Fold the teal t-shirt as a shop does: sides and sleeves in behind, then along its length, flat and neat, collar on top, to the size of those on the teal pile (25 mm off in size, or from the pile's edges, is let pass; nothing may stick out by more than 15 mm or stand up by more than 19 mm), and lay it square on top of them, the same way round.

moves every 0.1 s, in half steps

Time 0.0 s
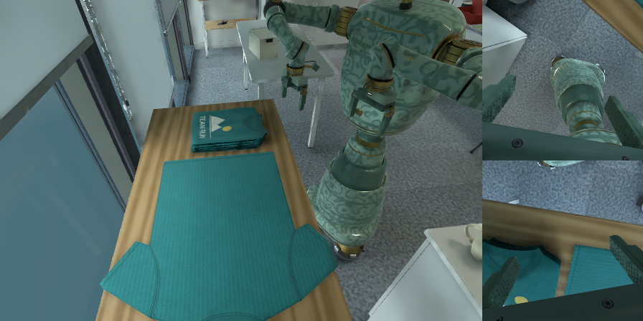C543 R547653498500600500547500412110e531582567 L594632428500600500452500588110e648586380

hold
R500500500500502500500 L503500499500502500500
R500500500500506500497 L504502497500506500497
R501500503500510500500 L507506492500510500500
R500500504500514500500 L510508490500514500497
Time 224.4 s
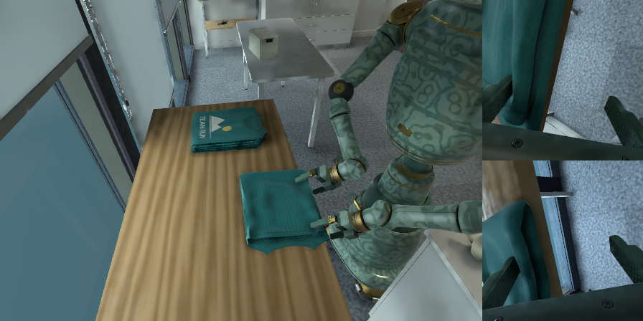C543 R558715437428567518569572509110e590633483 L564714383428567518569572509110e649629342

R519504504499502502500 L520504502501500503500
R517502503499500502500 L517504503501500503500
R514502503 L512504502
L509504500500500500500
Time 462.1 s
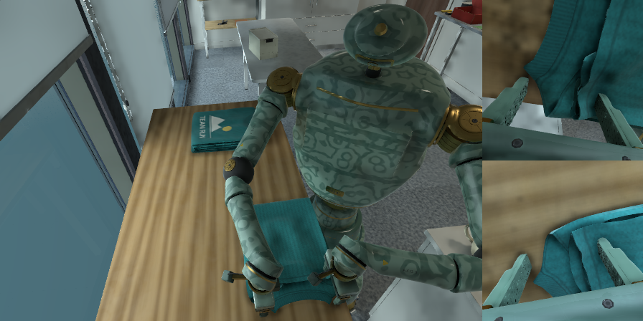C543 R508706324499599511488489599082e495645389 L560705332498599511488489599082e633644316

R501504503498500499494 L501504503498500499494
L500504504
R499502506500500500489 L499502506501500498495
R500502509502500501500 L501502507503500499500
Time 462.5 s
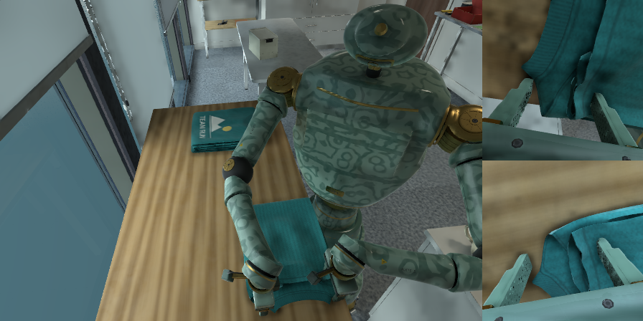C543 R508706325499599510488489599071e494645389 L560706333499599511488489599071e632645316

R500502509502500501485 L501502507502500501494
R499502506502500501500 L501502507502500501500
R499502506503500499495 L499502506503500499495
R499502506 L499502506
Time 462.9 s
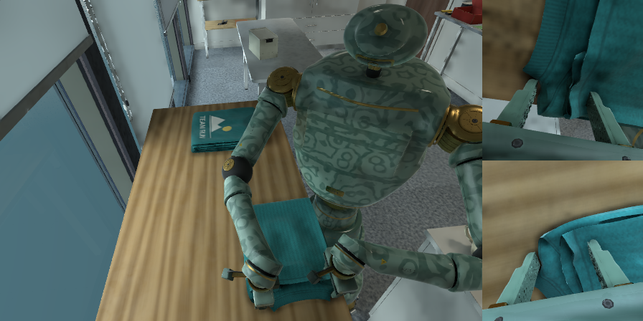C543 R507706326498599512488488598060e493645390 L560706334498599512488488598061e632645316

R499502506502500501494 L499502506502500501494
R501502507502500501500 L500502509502500501500
R501502507503500499496 L501502507503500499495
R498502508503500499500 L501502507503500499500
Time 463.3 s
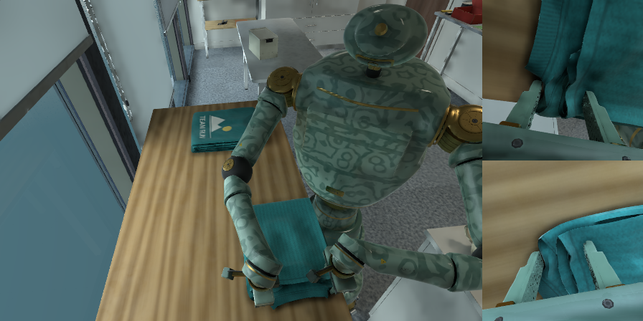C543 R508706327498599514488486598050e493645390 L559706335498599514488486598050e632645316

R499502506502500501494 L499502506504500500495
R499502506502500501500 L500502509
R499502506503500499500
L500502504
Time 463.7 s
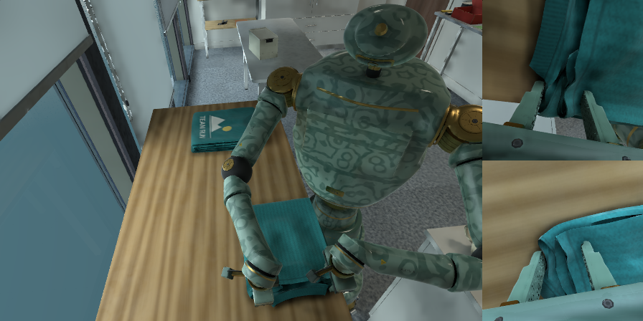C543 R507706328499599516488484598044e493645390 L559706336498599516488484598045e632645316

L500502504502500501500
hold
hold
hold
hold
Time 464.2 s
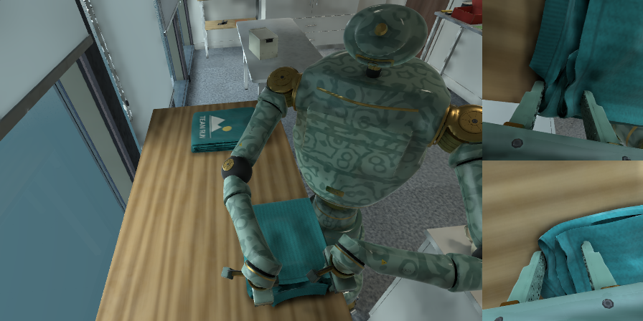C543 R507706329499599516488484598044e493645390 L559705336498599516488484598045e632645316

R500502504502500501496 L500502504503500499495
R499502506503500502490 L501502507504500500490
R499502506503500502500 L501502507504500500500
R499504506504500500497 L500502504504500500497
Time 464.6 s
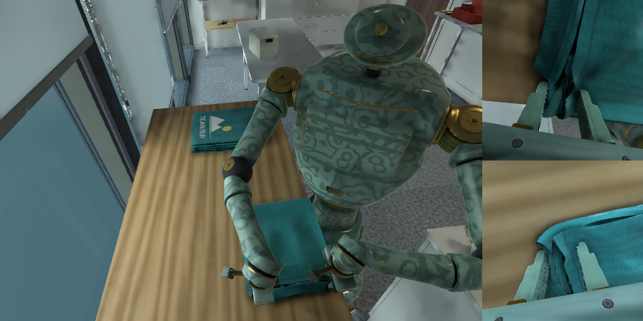C543 R507706329498598518488482598034e493645389 L559705337497598518488481597036e632646316

R499502506504500500500 L499502506504500500500
R499502506504500500496 L501502507504500500495
R499502506506500501500 L501502507504500500500
R499502506506500501500 L500502504506500501500
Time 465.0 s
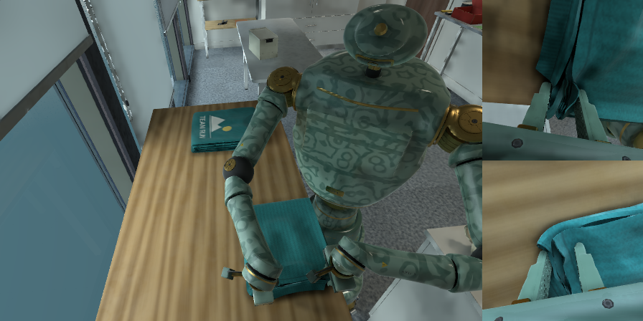C543 R507706330498597523488477597029e494644389 L559705338497598522488478597029e633646317

L500502504
hold
hold
hold
R500502504503498502495 L502502505504500500495
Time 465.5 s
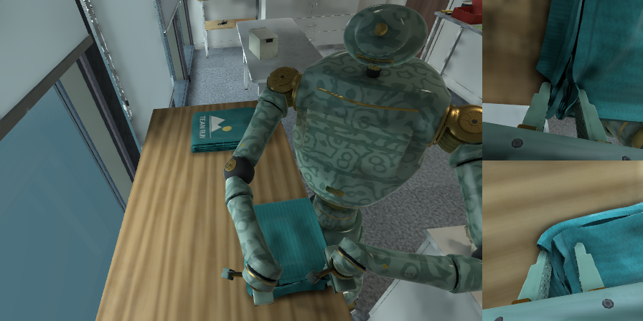C543 R507706331497597523488476596029e495644388 L559705338496597523488476596029e633646317

R499502506506498501490 L501502507507500499490
R499502506509500500500 L500502509509500500500
R499504506511500501495 L499502506509502500496
R498504508 L501502507507500499500
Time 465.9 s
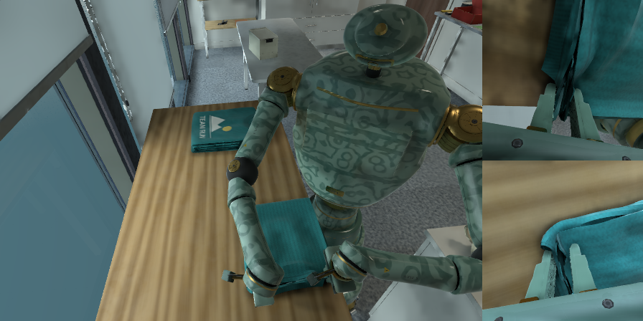C543 R507706331497595529488470595018e497643386 L559705340496596529488471595018e633646317

R498504508503500502495 L501502507504500500495
R498504508
R499504506 L500502504
hold
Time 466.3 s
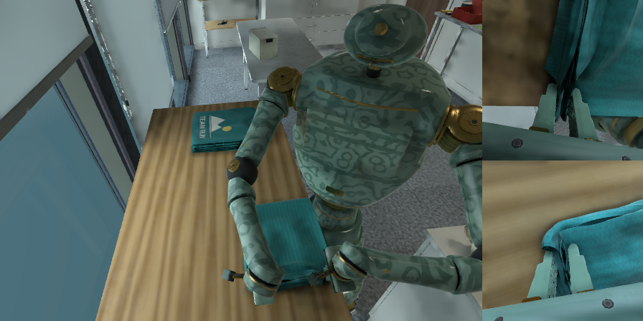C543 R507705332496595530488470595015e497642386 L559705340496595530488469594015e633647317

R498506503500500500492 L500502504500500500492
R498506503500500500492 L501502503500500500492
R499506502500500500494 L502506501501500498495
R500508500500500500494 L500506500501500498495
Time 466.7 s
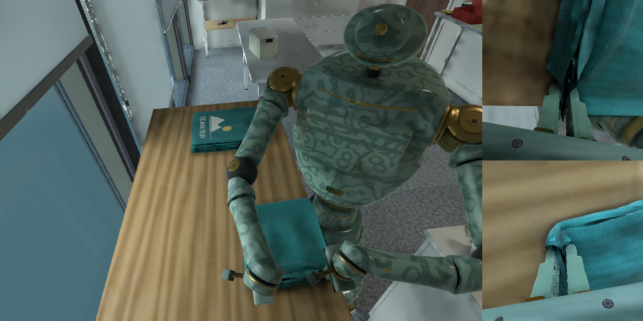C543 R507705333496595530488469594010e497642386 L559705341496595531488469594010e633647317

R499508502500500500495 L500504500500500500495
hold
hold
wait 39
R499504502 L502502501
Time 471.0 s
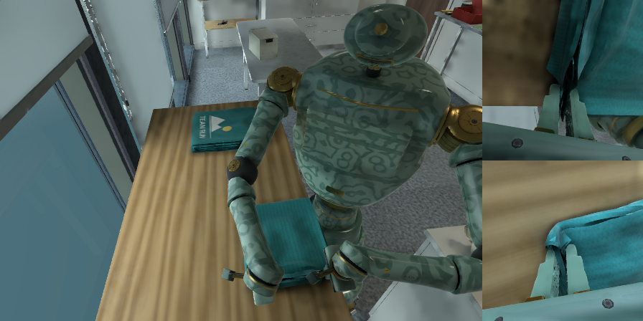C543 R507705333496595531488469594010e497642386 L559705341495595531489469594009e633647317

R500500504 L501498503e498504503
R499494506498500499500 L502494505498500499500e497502501
R500488509 L501488507497500498500e497496498
R498482512498500499500 L499480511
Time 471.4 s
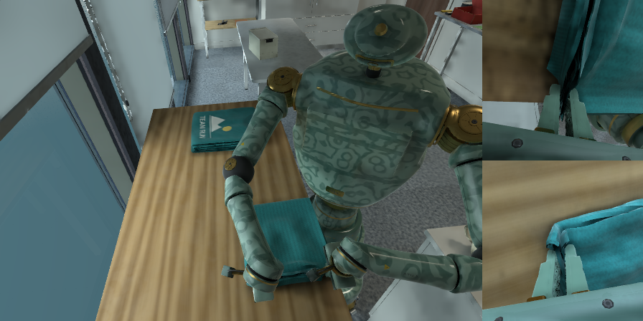C543 R507703334496595530488470595008e495642387 L559702342496596529488471595009e633647317

R497474514497500498500 L498472512498500499500
R497468514496500500500 L498468515497500498500
R498464515 L498466515496500500500
R499464518498500499500 L498464515
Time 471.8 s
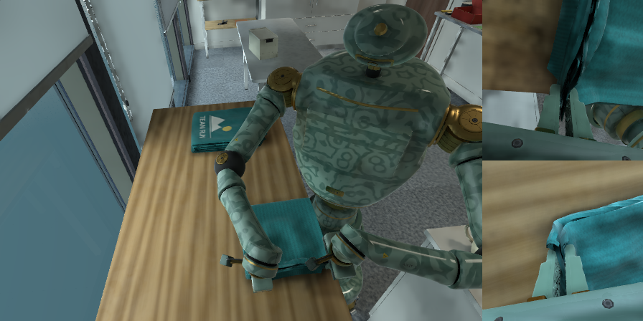C543 R506696337496596527488473596008e488640390 L558696345496596527488473596009e632643315

R497464517497500498500 L500464516498500499500
R497464517 L498464515497500498500
R498462515497500501500 L497464517496500500500
R498462515496500500500 L497464517496500500500
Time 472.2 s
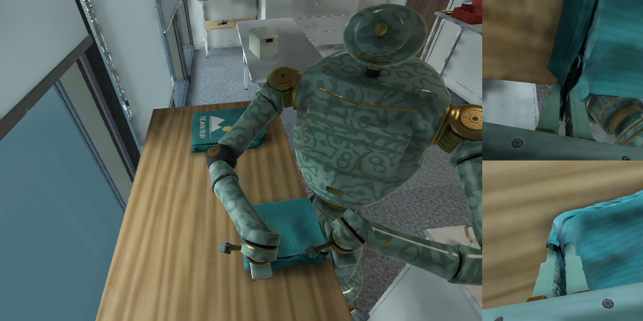C543 R506688340497597524488476596008e482636393 L558688348497597524488476596009e629638313

R498464515 L498464515
R497468517498500499500 L498466515497500498500
R498470512498500499500 L499470513
R499474511498500499500 L499476511498500499500
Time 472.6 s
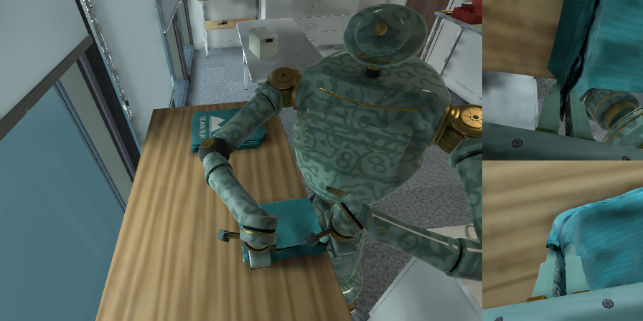C543 R505682343497598522488478597008e478632396 L558682351497598522488478597009e626633311

R500480509498500499500 L500480509
R499484506 L501486507498500499500
R500490504 L500490504
R501494503 L499494502
